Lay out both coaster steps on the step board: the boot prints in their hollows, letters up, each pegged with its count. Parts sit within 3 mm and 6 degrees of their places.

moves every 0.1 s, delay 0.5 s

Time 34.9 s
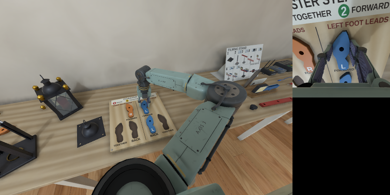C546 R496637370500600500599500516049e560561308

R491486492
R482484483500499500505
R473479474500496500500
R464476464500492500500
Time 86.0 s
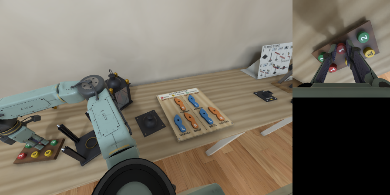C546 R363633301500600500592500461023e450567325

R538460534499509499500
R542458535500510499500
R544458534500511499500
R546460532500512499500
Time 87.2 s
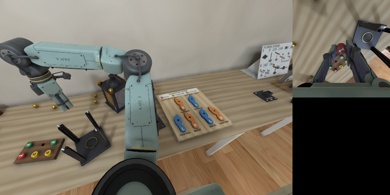C546 R407591333500600500573501432023e497546331

R570500497499515499500e562507474
R569505495499515499500e560508469
R568509494499514499500e558512466
R568513495500514499500e555516462
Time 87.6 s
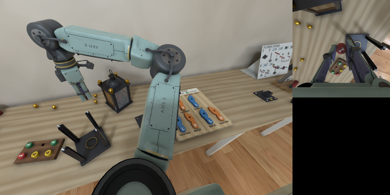C546 R434583338499600500558501419023e522542325

R569517496500515499500e553520458
R568519497499515499500e548509448
R566520499499514500500e542506444
R565522501500514500500
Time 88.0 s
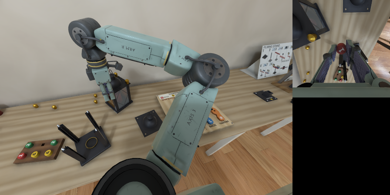C546 R463584336499600500540500408023e547545313

R566524502500514499500
R565524504500513499500e522506449
R564525505500512499500e517503451
R565526506500512499500e514510459
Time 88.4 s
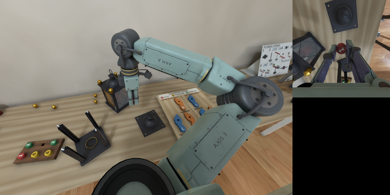C546 R491591335500600500520500402023e568551293

R563526507500512500500e513520467
R564527508500512500500e510521472
R562527508501511499500e507519477
R559527509501509499500e505517483
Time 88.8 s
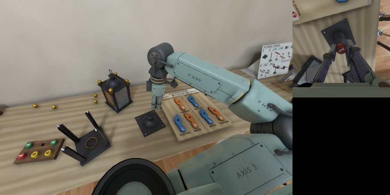C546 R518602337500600500501500400023e579555272

R555525509500508499500e504515489
R548522508500505499500e503513493
R537518507500503499500e502511497
R526513505
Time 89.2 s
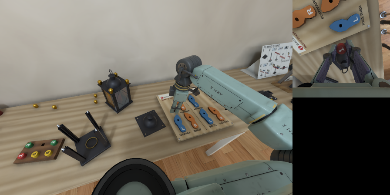C546 R545613340499600500484500401023e584564259

R517508504
R508503502
R502501501
hold
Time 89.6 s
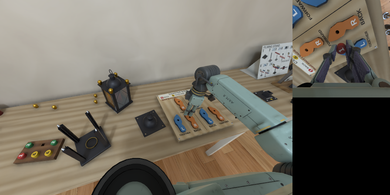C546 R564622343499600499476499403023e585569255

hold
hold
hold
R501506500
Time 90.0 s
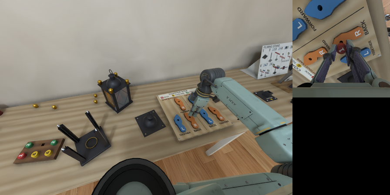C546 R569624344500600500476500403023e585571255

R501513500
R501515500
R500513500
R500512500
R500512500
R500512500
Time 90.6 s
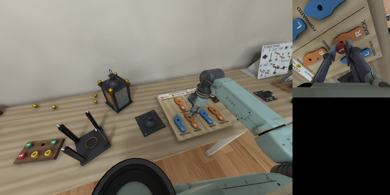C546 R569627344500600500476500403023e585572255

R500513500
hold
R500507500
hold
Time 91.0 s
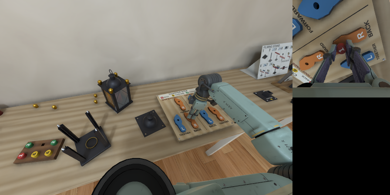C546 R569631344500600500476500403023e585574255

hold
R501503501
R501501501500500500510
hold
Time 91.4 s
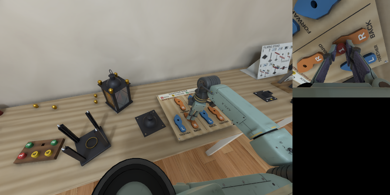C545 R569633344500600500476500403023e586575255

R500500500
hold
R500498500
R500493500
R499487499
R494485499
R487485498
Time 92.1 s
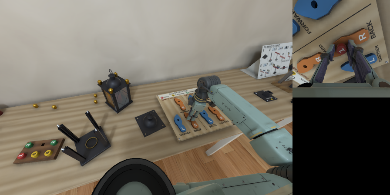C546 R569633344500600500476500403033e586575255

R474480496
R462474493
R452468491
R445465490e496481510
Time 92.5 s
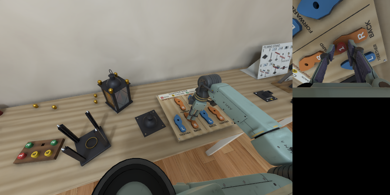C546 R569630344500600500476500403033e585573255

R440464489500498500500e495481514
R439466487500495501500
R440469486499491501500
R438470485499487501500
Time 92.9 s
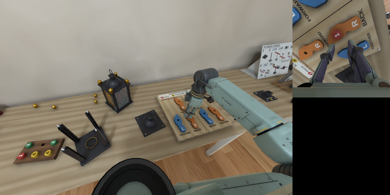C546 R557621342500600500476500403033e584566256

R438474484499485501500
R437476483500484501500
R435478482500482501500e482481537
R434480481499481501500e478481541
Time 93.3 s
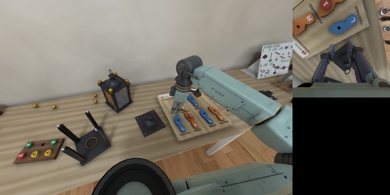C546 R536608337501600501479501402033e583560261

R435484480499481501500e474481542
R435486479500481501500e469480542
R434488479500480501500e463481545
R433489478499479501500e457493555
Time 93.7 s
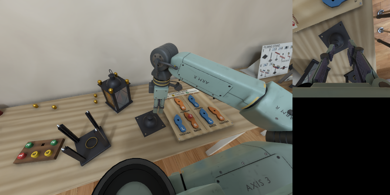C546 R511597330501600501498501400033e577550271

R432490478499479501500e450495556
R433492478500478501500e443500556
R433492478500478501500e436499550
R433493478499479501500e431498543
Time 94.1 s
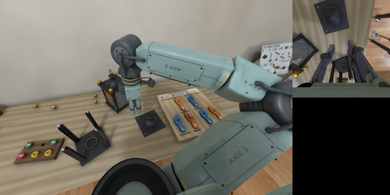C546 R481589321501600501528500404034e562539292

R434494480500480501500e427503537
R432494479500479501500e424503530
R432495480500479501500e422505522
R431496481500480501500e420510516
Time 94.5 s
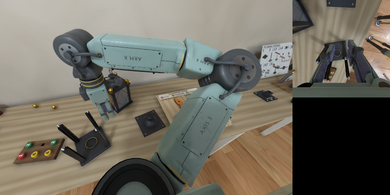C546 R453585311501600501556500417033e538538315

R433503482500481501500e425512509
R434511483500481501500e430510501
R439524485500482501500e441513498
R446537487500484501500e448519497
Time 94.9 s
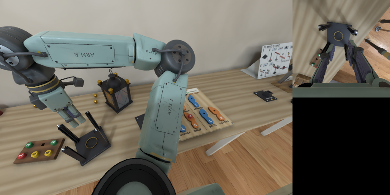C546 R426582302501600500578499437033e507538327

R457551491500485502500e460526500
R468560494500485502500e470532503
R479564497500488501500
R487562499500492501500
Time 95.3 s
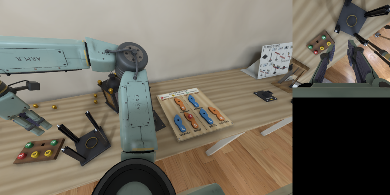C546 R399584294501600500592499461033e477543328

R493553500500496501500
R497542500
R499531500
R500521501
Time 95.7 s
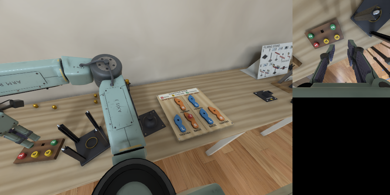C546 R384602291501600500598499479033e465551328

R500511501
hold
hold
hold
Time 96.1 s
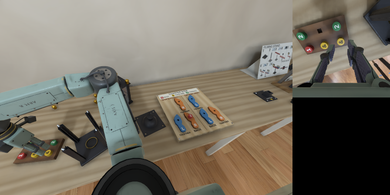C546 R380624290501600500599499487033e461562329

R500505500
R500511501
R500514500500501500500
R500513500500501500481
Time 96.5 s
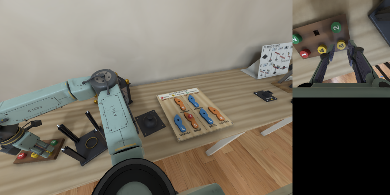C546 R380630290500600500599500486033e461564330

R500508500
R500503500
hold
R500500500
hold
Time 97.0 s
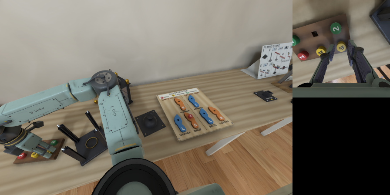C546 R380634290500600500599500486034e460566330

hold
hold
hold
R500491500
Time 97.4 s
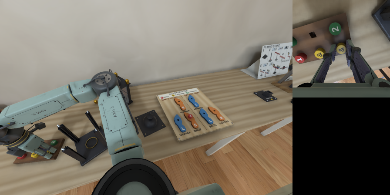C546 R380635290500600500599500486024e460567330

R500480500
R501466500
R502457500e504484498
R505444502
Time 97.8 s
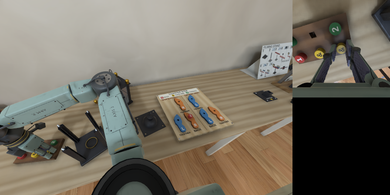C546 R380635290500600500599500486023e460567330

R509436502500500500500
R517434503500502500500
R525436505500505500500
R536442507500509499500
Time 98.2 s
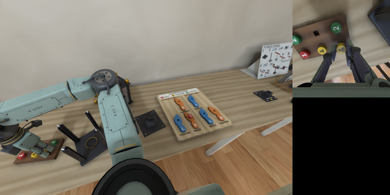C546 R380626290500600500599500486023e461561330

R546451509500512499500e542478501
R556466511500515499500
R563478514499516499500
R567488515499517499500e568497501
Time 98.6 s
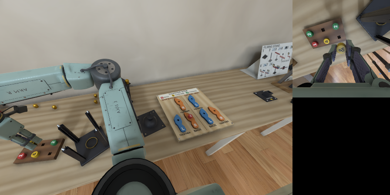C546 R385600291499600500599501484023e469549328

R568494516499518499500e570503498
R569499518500520499500e572508493
R568501520500520498500e571512489
R568505521499520498500e572514482
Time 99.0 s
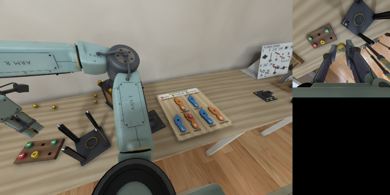C546 R402582295499600501595501469023e483542329

R567509521499520499500e575506468
R567513521500521499500e575507459
R567515521500521499500e572504448
R565518521500521499500e563508446
